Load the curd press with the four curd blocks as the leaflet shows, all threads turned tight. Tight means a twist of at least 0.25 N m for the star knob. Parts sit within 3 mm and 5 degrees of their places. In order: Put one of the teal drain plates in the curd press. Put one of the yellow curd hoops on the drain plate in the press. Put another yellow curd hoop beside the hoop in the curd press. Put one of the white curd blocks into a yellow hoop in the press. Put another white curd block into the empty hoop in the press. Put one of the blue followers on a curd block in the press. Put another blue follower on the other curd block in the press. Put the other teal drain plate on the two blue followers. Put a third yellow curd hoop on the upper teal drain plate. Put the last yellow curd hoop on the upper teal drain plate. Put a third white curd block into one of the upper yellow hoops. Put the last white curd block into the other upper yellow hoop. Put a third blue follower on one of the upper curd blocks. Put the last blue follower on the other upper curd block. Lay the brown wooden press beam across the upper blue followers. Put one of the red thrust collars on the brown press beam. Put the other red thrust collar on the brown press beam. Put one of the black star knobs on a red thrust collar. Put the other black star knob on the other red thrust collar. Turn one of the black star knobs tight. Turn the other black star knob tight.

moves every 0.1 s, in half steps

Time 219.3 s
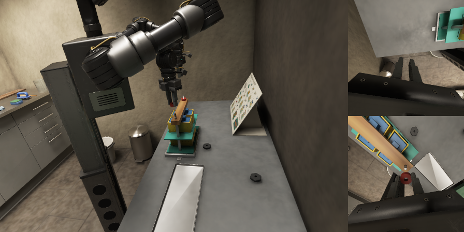C526 R489596473500600500569500427027e528500435 L503595595500600500445500416016e447506608

hold
hold
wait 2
R502510501
R502520501
R503536503
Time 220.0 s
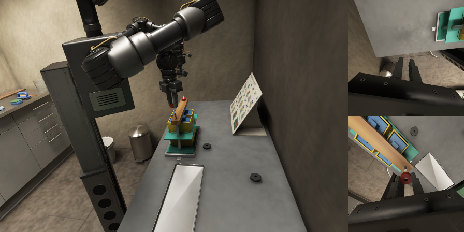C526 R489599473500600500569500427027e529502436 L503595595500600500445500416016e447506608

R505548504e506538513
R504550501e504540514
R502540501e503530509
R500524500
R500510500
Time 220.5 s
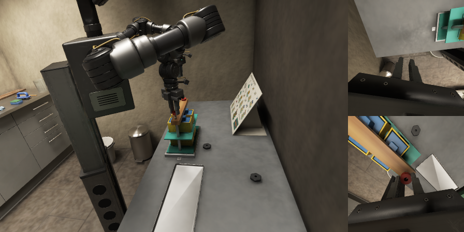C526 R490609474500600500569500427027e530510438 L503596595500600500445500416016e447507608

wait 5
R501500498
hold
hold
R501506498
R501514498
R501524498
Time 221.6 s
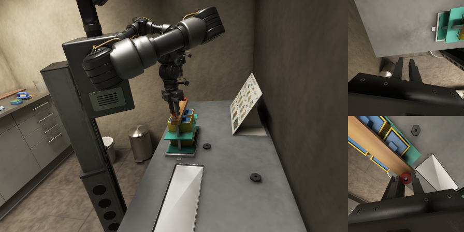C526 R490610474500600500569500427027e530512439 L503595595500600500445500416016e447506608

R501530498
R501524498
R501516498
R501512498
hold
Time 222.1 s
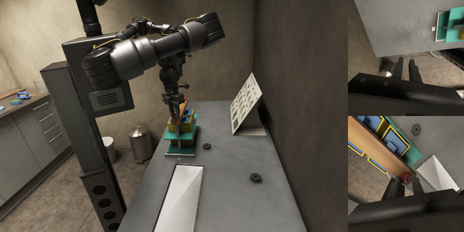C526 R490614474500600500569500427027e530515439 L503595595500600500445500416016e447506608

hold
R501506498
R501500498
hold
R499498497
R499500497
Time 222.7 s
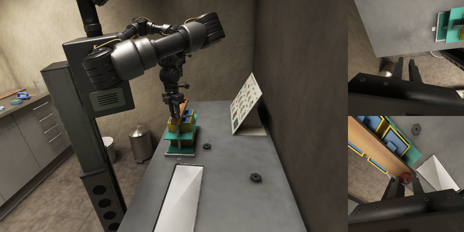C526 R490614474500600500568500427027e530515439 L503596595500600500445500416016e447507608

R501504498
R501508498
R501512498
hold
hold
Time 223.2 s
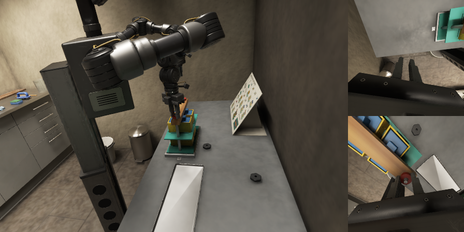C526 R490614474500600500569500427027e530515439 L503595595500600500445500416016e447506608

R501504498
R501496498
R501494498
hold
R500500500
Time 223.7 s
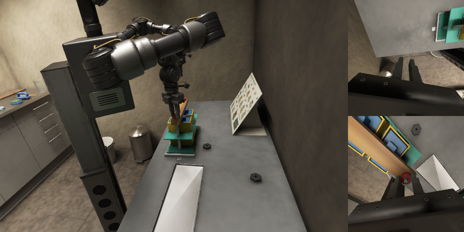C526 R490613474500600500569500427027e530515439 L503595595500600500445500416016e447507608

R500504500
R500508500
R500508500
R500510500
R500512500
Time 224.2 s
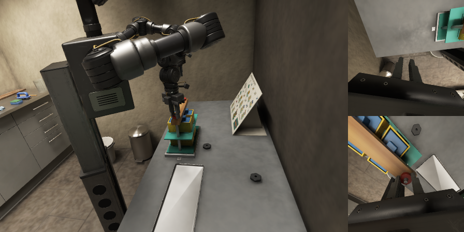C526 R490614474500600500569500427027e530515439 L503595595500600500445500416016e447506608

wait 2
R501508498
R500504500
R500502500
hold
R499502502
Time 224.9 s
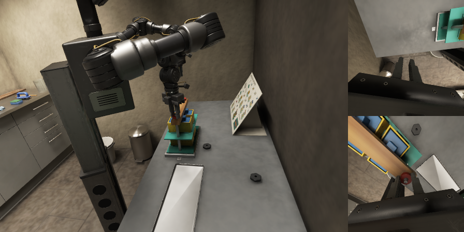C526 R490614474500600500569500427027e530515439 L503595595500600500445500416016e447507608

R499504502
R499506502
R499506502
R500504500
R499504497
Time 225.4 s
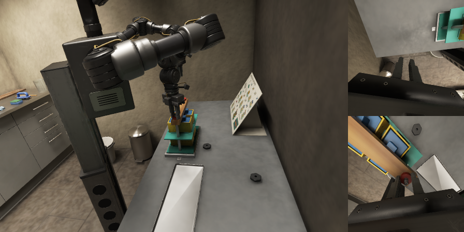C526 R490615474500600500569500427027e530516440 L503595595500600500445500416016e447506608

hold
hold
hold
R500500500500500500537
hold
hold
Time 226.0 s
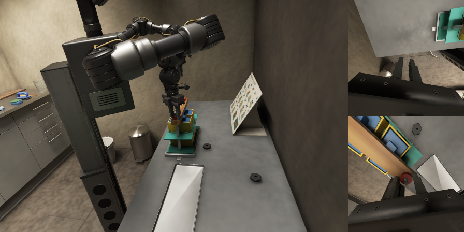C526 R490615474500600500569500427042e530517440 L503595595500600500445500416016e447506608

hold
hold
hold
hold
R500494500
R500488500
